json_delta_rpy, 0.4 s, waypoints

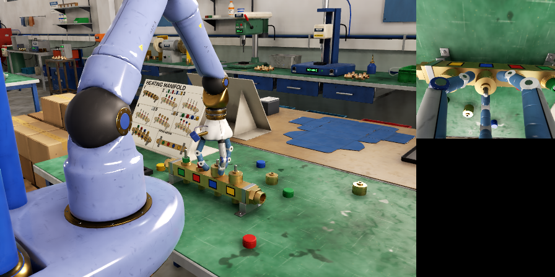R 485 118 99, -1 -1 -100, 47 88 -1, 46, tips 0 -31 147, 27 16 146, -27 16 147. Base. Camera -257 -576 506, 68 67 -30, 69 -72 -3

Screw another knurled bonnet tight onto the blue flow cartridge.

{"arm": {"position": {"x": 0.0, "y": 0.5, "z": -0.3}, "rotation": {"roll": 0.4, "pitch": -0.1, "yaw": 50.1}, "thumb": {"thumb_x": 0.0, "thumb_y": -0.2, "thumb_z": 0.1}, "index": {"index_x": -0.7, "index_y": 0.0, "index_z": 0.2}, "middle": {"middle_x": 0.4, "middle_y": 0.7, "middle_z": -0.5}}}
